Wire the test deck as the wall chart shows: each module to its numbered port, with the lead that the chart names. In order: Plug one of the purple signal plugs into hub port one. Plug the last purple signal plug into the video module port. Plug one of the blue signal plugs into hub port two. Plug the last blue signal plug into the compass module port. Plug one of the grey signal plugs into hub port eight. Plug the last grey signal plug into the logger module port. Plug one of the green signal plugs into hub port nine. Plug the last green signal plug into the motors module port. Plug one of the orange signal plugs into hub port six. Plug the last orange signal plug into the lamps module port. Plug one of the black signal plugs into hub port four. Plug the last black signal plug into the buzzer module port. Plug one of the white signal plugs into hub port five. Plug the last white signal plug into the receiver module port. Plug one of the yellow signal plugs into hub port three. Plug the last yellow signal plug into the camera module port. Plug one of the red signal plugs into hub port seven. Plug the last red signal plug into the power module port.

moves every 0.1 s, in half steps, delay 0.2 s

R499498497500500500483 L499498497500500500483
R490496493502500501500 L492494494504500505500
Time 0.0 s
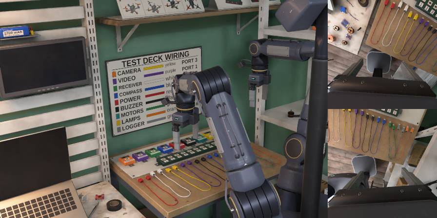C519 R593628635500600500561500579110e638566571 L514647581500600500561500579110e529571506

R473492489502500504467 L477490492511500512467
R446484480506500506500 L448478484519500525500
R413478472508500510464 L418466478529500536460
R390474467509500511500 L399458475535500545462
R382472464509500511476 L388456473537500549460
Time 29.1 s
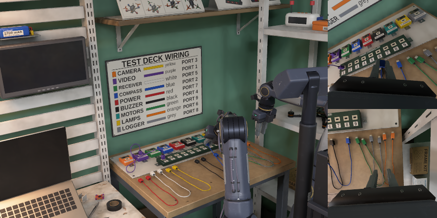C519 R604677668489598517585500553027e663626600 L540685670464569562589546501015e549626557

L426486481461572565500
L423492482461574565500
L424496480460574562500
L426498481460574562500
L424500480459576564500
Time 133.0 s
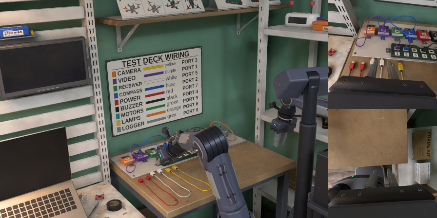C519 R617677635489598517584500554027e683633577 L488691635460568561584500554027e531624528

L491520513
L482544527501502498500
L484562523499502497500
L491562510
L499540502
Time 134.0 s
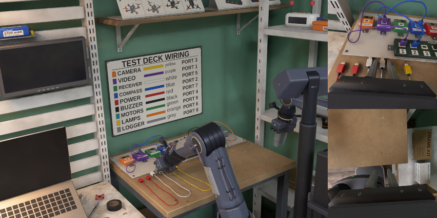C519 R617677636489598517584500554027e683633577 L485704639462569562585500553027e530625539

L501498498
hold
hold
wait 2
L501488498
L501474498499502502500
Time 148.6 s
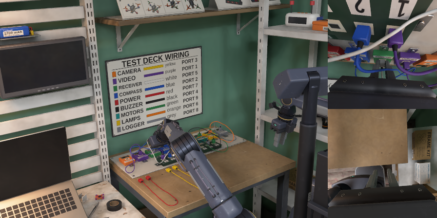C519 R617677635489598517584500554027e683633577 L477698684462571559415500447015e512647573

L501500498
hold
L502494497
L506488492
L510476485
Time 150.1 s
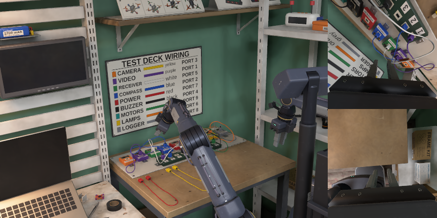C519 R617677636489598517584500554027e683633577 L486669670460571558480555419026e523633557

L554500423544420438500
L553510422546420439500
L549524427545422441500
L546538432546422439500
L534560450546422439500
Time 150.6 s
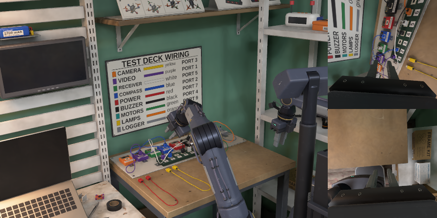C519 R617677636489598517584500554027e683633577 L500669651457570558561569462026e531625537

L520576470547422440500
L512580486547422440500
L504570493546426442500
L501552498540438452500
L501534498531454465500
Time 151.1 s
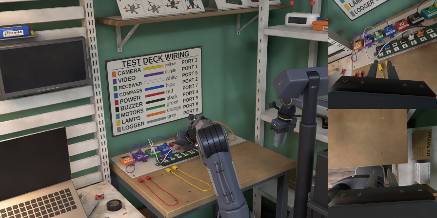C519 R617677635489598517584500554027e683633577 L506685642454569557588527538026e533624534

L501514498517476482500
hold
hold
hold
L487520513498500499500
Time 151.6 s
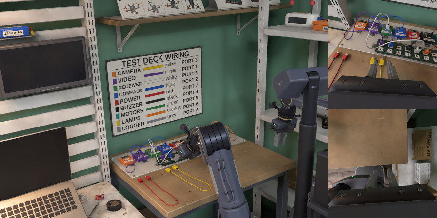C519 R617677635489598517584500554027e683633577 L506691642453568556577500564026e534624536

L476544525
L477564523498500499500
L489562512
L499540502
hold
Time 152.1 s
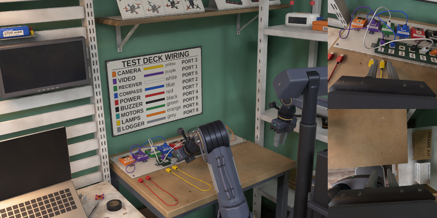C519 R617677636489598517584500554027e683633577 L502701646454569556577500564026e535625545

hold
L501498498500500500474
hold
hold
hold
hold
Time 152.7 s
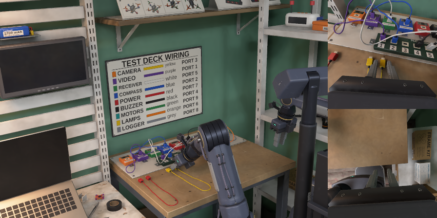C519 R617677636489598517584500554027e683633577 L502705646454569556577500564026e535625546

hold
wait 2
L500492500
L500482500499502502500
L503468499493512507500
L503458499483526518500
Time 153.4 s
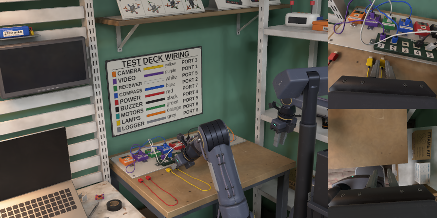C519 R617677636489598517584500554027e683633577 L502704647454569556577500564015e535625545

L503450499469546535500
L503448502459564550500
L503448502455574556500
L505448503454576558500
L503448507453578560500
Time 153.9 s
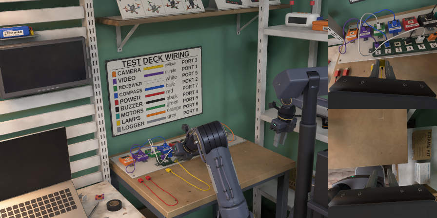C519 R617677636489598517584500554027e683633577 L503693647455570556589535528015e532625540

L502450511454578558500
L502460523454580558500
L501470534453580560500
L505486542454580561500
L513494545457580560500
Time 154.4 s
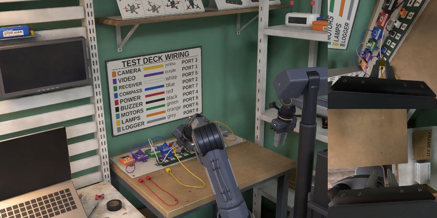C519 R617677635489598517584500554027e683633577 L504681651459571557552570451015e529626542

L523500545457582560500
L528504538458580559500
L523518527460580560500
L511532519460580560500
L498536518461578558500
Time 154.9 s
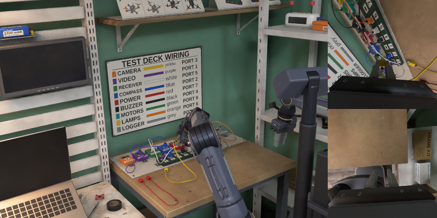C519 R617677636489598517584500554027e683633577 L508681662461572557469548418015e527629551

L489526519466570550500
L489514517477550535500
L492506512488526518500
L497502505494510508500
hold
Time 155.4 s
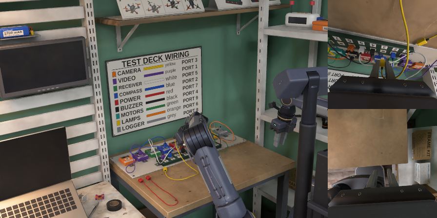C519 R617677636489598517584500554027e683633577 L507688667464573558417503445015e523632556

L499498497
hold
L499500497
L501514498502500501500
L503530499503500502500
L503536499
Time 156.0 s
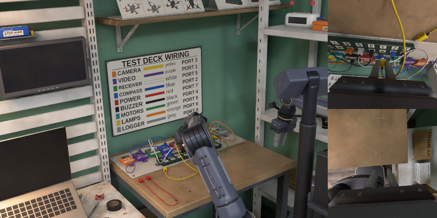C519 R617677636489598517584500554027e683633577 L507688668464573558415500447015e523633557

L499530502
L496518507
L493508510
L493498510
L496496507
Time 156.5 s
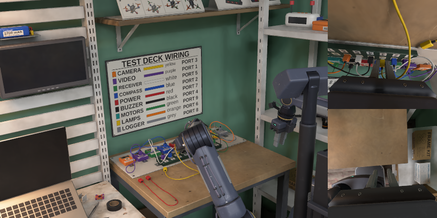C519 R617677636489598517584500554027e683633577 L507696669463572558415500447015e523634559

L499500502
L498506499
L499512497
L498518499
L500522500
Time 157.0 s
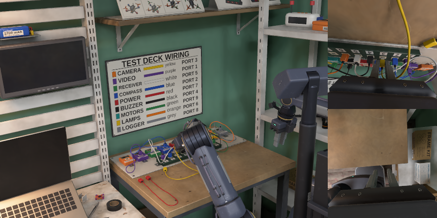C519 R617677635489598517584500554027e683633577 L506696670463572559415500447015e522634560

L500526500
L500530500
L500526500
hold
hold
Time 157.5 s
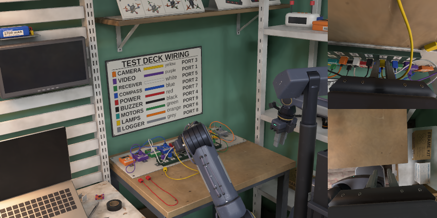C519 R617677635489598517584500554027e683633577 L506698670462571560416500446015e523634560

L500512500
L500504500497500498511
L500502500
hold
hold
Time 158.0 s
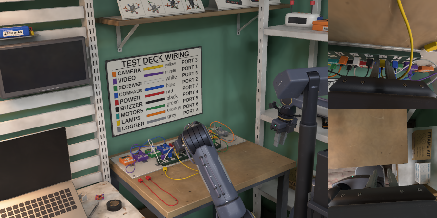C519 R617677635489598517584500554027e683633577 L506698670462571559416500446015e523634560

L499498497
hold
L501496496
L504490493
L509480487
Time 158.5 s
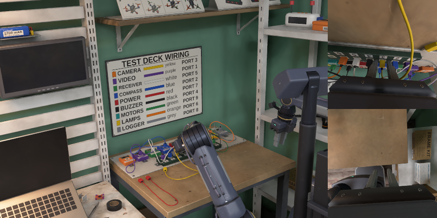C519 R617677636489598517584500554027e683633577 L506698670463572559416500446026e522634560

L513460477503496495500
L515440471509488487500
L514428476520470467500
L509424480530454448500
L498424474536442435500
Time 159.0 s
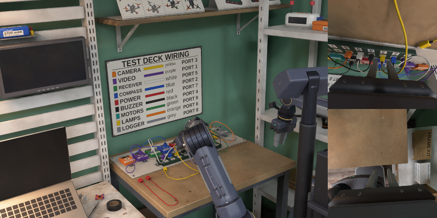C519 R617677635489598517584500554027e683633577 L508689666464572560419508442026e524631553

L484434463535438430500
L471452449535436427500
L459468439533436426500
L454486433530436424500
L454496433528438423500
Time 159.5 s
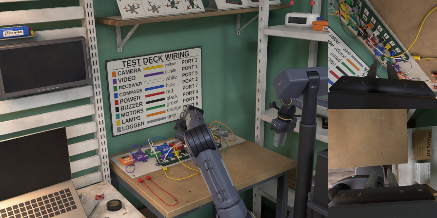C519 R617677636489598517584500554027e683633577 L505673657473571566479562425026e524627538

L454510433525438420500
L456524437523438419500
L466546453519440419500
L480562469517440417500
L491568484514440418500
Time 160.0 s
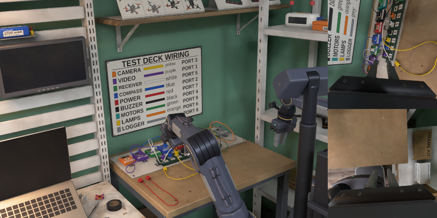C519 R617677635489598517584500554027e683633577 L493676641485569571563562453026e525627524

L496564492510440420500
L499546497507452432500
L501526498504466452500
L501512498502482472500
hold
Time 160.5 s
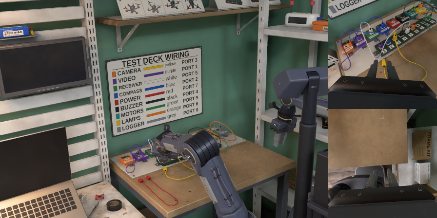C519 R617677635489598517584500554027e683633577 L491690638496568573600507499026e522627526

L501498498500500500500
hold
hold
L500520517499500502500
L501544534
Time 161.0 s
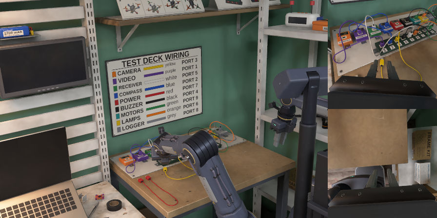C519 R617677635489598517584500554027e683633577 L491691638497568573600500504026e522628526

L501562534497500501500
L499562516
L501540503
L501514498
hold
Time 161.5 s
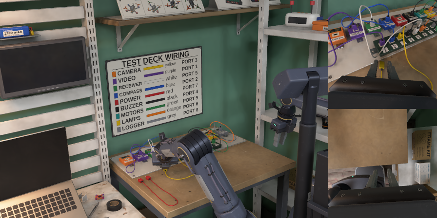C519 R616677636489598517584500554027e683633577 L491704644497569572600500504026e517630535

L499498497500500500474
hold
L501498498
hold
hold
hold
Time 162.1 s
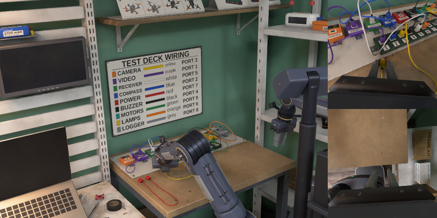C519 R617677635489598517584500554027e683633577 L491704644497569572600500504015e517630535

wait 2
L501482498
L501458496501502503500
L503420492499510512500
L504392491498520525500
L501372491496534545500
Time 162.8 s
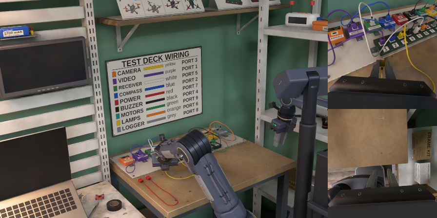C519 R616677636489598517584500554027e683633577 L491699643497569572600501503015e520629532

L496366492494546563500
L485368497490554573500
L472370505488556574500
L446388519485556572500
L422404534484556574500
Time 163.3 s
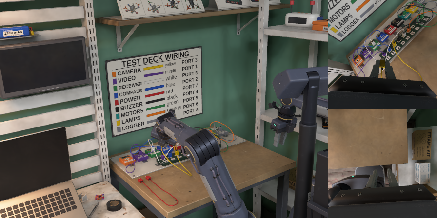C519 R617677635489598517584500554027e683633577 L489667642489570570583546467015e523627528

L397436549481556571500
L385460555481558571500
L385492555479554568500
L389512553478554565500
L408552544475554565500
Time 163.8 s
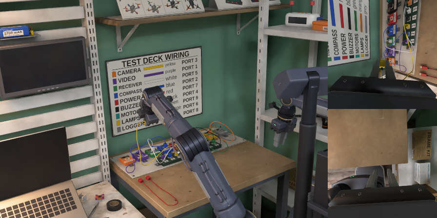C519 R616677636489598517584500554027e683633577 L467649652479572566517569430015e513636552

L427590533474556567500
L457614517471558568500
L481626507469558564500
L494622506467558562500
L493608510468554555500
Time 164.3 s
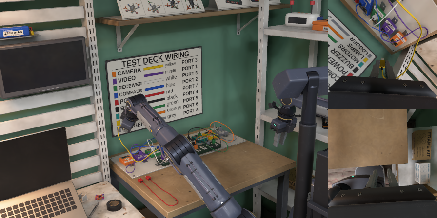C519 R616677635489598517584500554027e683633577 L448668661469573561446539426015e505644559

L492576516475540541500
L488546518484524523500
L494516513e487520513
L497504505
L500498500502500501500
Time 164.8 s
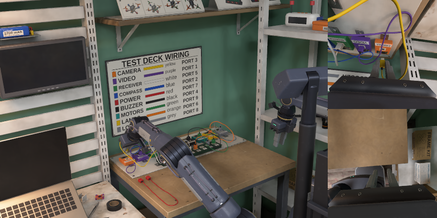C519 R616677635489598517584500554027e683633577 L446688664464574557415500447015e502648561

L501498498
hold
hold
hold
L506510499
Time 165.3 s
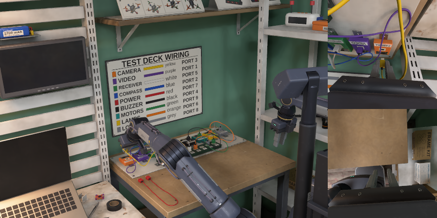C519 R617677635489598517584500554027e683633577 L445689665464573558415500447015e502648561

L508524498
L507532497
L502528497
L502522497
L501516498
L503516499
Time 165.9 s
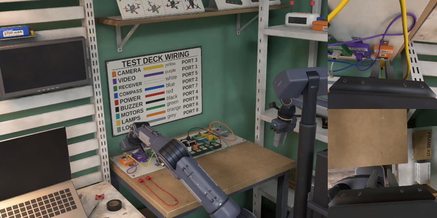C519 R616677635489598517584500554027e683633577 L446695665464573558415500447015e501648560

L501518498
L501522498
L500526500
L500530500
L500530500495500497500
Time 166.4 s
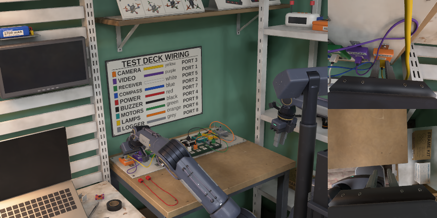C519 R617677635489598517584500554027e683633577 L446697664463572559415500447015e501648559

hold
hold
L501512498
L501502498495500497511
L501500498
hold
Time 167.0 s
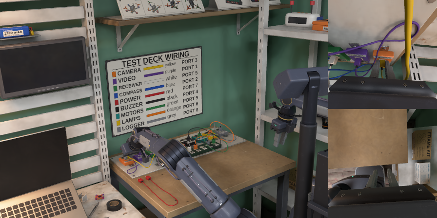C519 R617677635489598517584500554027e683633577 L446698665463572559415500447015e501648560

hold
L504496498
L506488492
L510476485
L516450477504496498500
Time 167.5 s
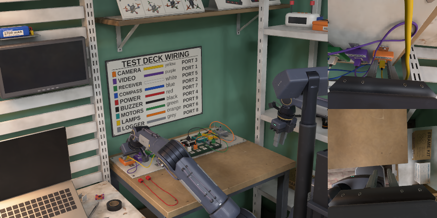C519 R616677635489598517584500554027e683633577 L447698664464574557415500447026e501648560

L518430473506490492500
L516412477516470477500
L512408482527448460500
L518412473535432449500
L528422459539426442500
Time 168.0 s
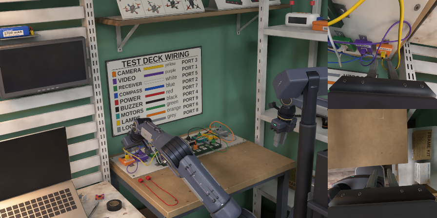C519 R617677635489598517584500554027e683633577 L450683659464573558425513436026e506642554

L539442439540424440500
L545462426540424440500
L551480421541424439500
L554490420541426439500
L552500419541426439500
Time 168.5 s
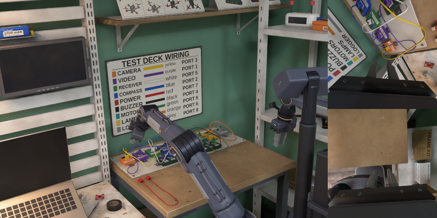C519 R617677635489598517584500554027e683633577 L459668646462571559495562422026e517631539

L553506418543424437500
L550520423540426438500
L546536428540426438500
L535560444543426437500
L522576467543426437500
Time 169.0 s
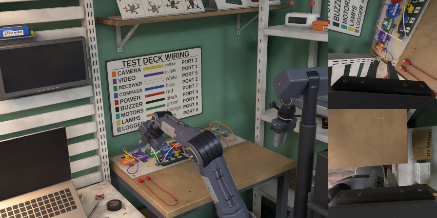C519 R617677635489598517584500554027e683633577 L472670626461570560571564471026e528626518

L511582483544426435500
L504574493541430439500
L501554498535442449500
L500532500526458462500
L501514498515476478500
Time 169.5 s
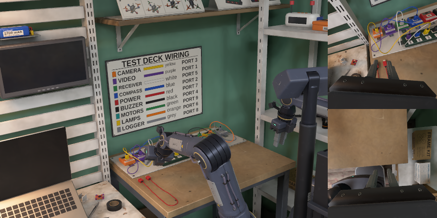C519 R617677635489598517584500554027e683633577 L476688620460568561590516541026e529626515

hold
hold
hold
L490520515498500499500
L480544530
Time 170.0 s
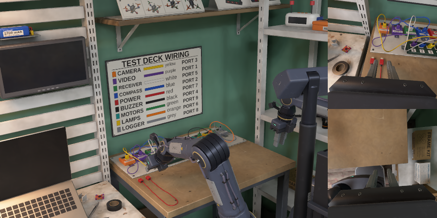C519 R617677635489598517584500554027e683633577 L476691620460568561584500555026e529626516

L479564527497498498500
L489562512
L499540502
L503514499
L501500498
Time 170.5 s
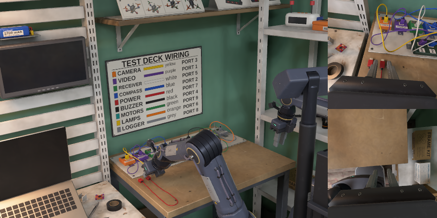C519 R616677635489598517584500554027e683633577 L472704624460570560583500555026e524627526

L501498498500500500474
hold
hold
hold
L500500500
